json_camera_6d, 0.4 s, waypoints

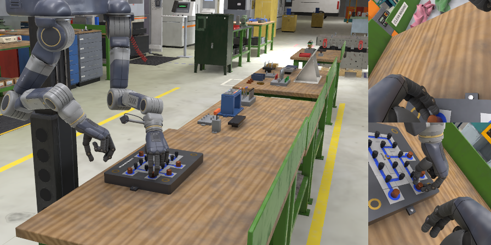R -281 113 1446, -1 96 28, 99 -3 15, 29, tips 15 25 124, 24 69 126, 6 69 125, -10 40 66, -21 39 59. L -111 171 1535, -3 97 26, -24 -26 94, 15, tips 15 -30 125, 24 -60 125, 5 -61 125, -10 -43 56, -22 -42 51. Base. Camera 640, 2 -96 -27
{"right": {"position": [-0.281, 0.113, 1.446], "rotation": [-0.150, -0.275, 0.950, 0.989, -0.027, 0.148], "gripper": 0.029, "thumb": [0.015, 0.025, 0.124], "index": [0.024, 0.069, 0.126], "middle": [0.006, 0.069, 0.125], "ring": [-0.010, 0.040, 0.066], "little": [-0.021, 0.039, 0.059]}, "left": {"position": [-0.111, 0.171, 1.535], "rotation": [-0.970, 0.032, -0.240, -0.241, -0.256, 0.936], "gripper": 0.015, "thumb": [0.015, -0.030, 0.125], "index": [0.024, -0.060, 0.125], "middle": [0.005, -0.061, 0.125], "ring": [-0.010, -0.043, 0.056], "little": [-0.022, -0.042, 0.051]}, "base": [0.000, 0.000, 0.000]}

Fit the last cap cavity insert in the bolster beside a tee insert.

{"right": {"position": [-0.281, 0.113, 1.446], "rotation": [-0.150, -0.274, 0.950, 0.989, -0.027, 0.148], "gripper": 0.030, "thumb": [0.015, 0.024, 0.124], "index": [0.024, 0.069, 0.126], "middle": [0.006, 0.069, 0.125], "ring": [-0.010, 0.040, 0.066], "little": [-0.021, 0.039, 0.059]}, "left": {"position": [-0.106, 0.122, 1.556], "rotation": [-0.973, 0.033, -0.226, -0.227, -0.253, 0.940], "gripper": 0.027, "thumb": [0.015, -0.025, 0.124], "index": [0.024, -0.068, 0.125], "middle": [0.006, -0.068, 0.125], "ring": [-0.010, -0.040, 0.062], "little": [-0.022, -0.041, 0.055]}, "base": [0.000, 0.000, 0.000]}
